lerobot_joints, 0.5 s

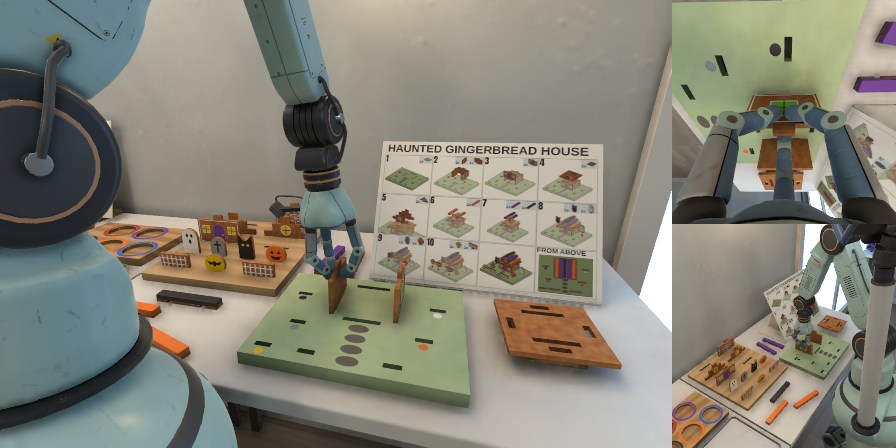R joints 19 22 130 -11 19 22, 326 -149 79, -1 -11 -99, 86 -51 5, 9, tips 0 -12 145, 10 4 144, -13 8 146. Torso joints 284. Base. Camera -217 -312 373, 90 26 -34, 27 -96 -2
{"j1.pos": 19.3, "j2.pos": 22.2, "j3.pos": 130.5, "j4.pos": -11.4, "j5.pos": 19.1, "j6.pos": 22.4, "grip.pos": 6, "thumb_x.pos": 0.0, "thumb_y.pos": -11.9, "thumb_z.pos": 145.3, "index_x.pos": 9.7, "index_y.pos": 4.2, "index_z.pos": 144.3, "middle_x.pos": -12.6, "middle_y.pos": 7.7, "middle_z.pos": 145.8, "t1.pos": 284.3, "forward.pos": 0.0, "left.pos": 0.0, "turn_left.pos": 0.0}

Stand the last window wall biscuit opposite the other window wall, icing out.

{"j1.pos": 17.8, "j2.pos": 17.5, "j3.pos": 128.8, "j4.pos": -9.1, "j5.pos": 25.1, "j6.pos": 18.0, "grip.pos": 30, "thumb_x.pos": 0.0, "thumb_y.pos": -29.6, "thumb_z.pos": 146.2, "index_x.pos": 25.2, "index_y.pos": 14.1, "index_z.pos": 146.2, "middle_x.pos": -25.6, "middle_y.pos": 15.4, "middle_z.pos": 146.8, "t1.pos": 284.2, "forward.pos": 0.0, "left.pos": 0.0, "turn_left.pos": 0.0}
